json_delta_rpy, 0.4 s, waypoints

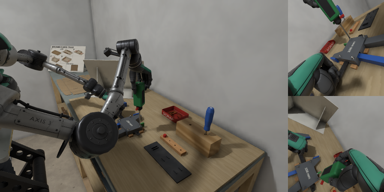R 541 -25 236, 0 0 -100, 84 55 0, 36, tips 15 20 124, 21 71 125, 4 71 125, -12 70 121, -27 66 109. L 513 135 42, 22 -17 -96, -75 60 -28, 0, tips 21 -44 81, 17 -50 124, 6 -43 74, -10 -40 66, -22 -38 59. Base. Camera 190 -630 508, 49 77 -40, 84 -53 0

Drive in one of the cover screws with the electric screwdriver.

{"right": {"position": {"x": 5.6, "y": -2.4, "z": -10.6}, "rotation": {"roll": -0.2, "pitch": 0.7, "yaw": -0.1}, "grip": 0.22, "thumb": {"thumb_x": 3.4, "thumb_y": 40.0, "thumb_z": -15.0}, "index": {"index_x": -0.9, "index_y": -22.9, "index_z": -7.0}, "middle": {"middle_x": -0.1, "middle_y": -11.3, "middle_z": -3.5}, "ring": {"ring_x": 0.6, "ring_y": -5.1, "ring_z": -1.0}, "little": {"little_x": 0.1, "little_y": -0.1, "little_z": 0.0}}, "left": {"position": {"x": 0.6, "y": -0.6, "z": -5.5}, "rotation": {"roll": 0.2, "pitch": 0.5, "yaw": 0.0}, "thumb": {"thumb_x": 0.4, "thumb_y": 0.1, "thumb_z": 0.3}, "index": {"index_x": 1.0, "index_y": 6.3, "index_z": -2.1}, "middle": {"middle_x": -0.2, "middle_y": 0.2, "middle_z": -0.2}, "ring": {"ring_x": -0.2, "ring_y": 0.6, "ring_z": -0.1}, "little": {"little_x": 0.1, "little_y": 0.0, "little_z": -0.1}}, "base": {"forward": -0.1, "left": 0.1, "turn_left": 0.0}}
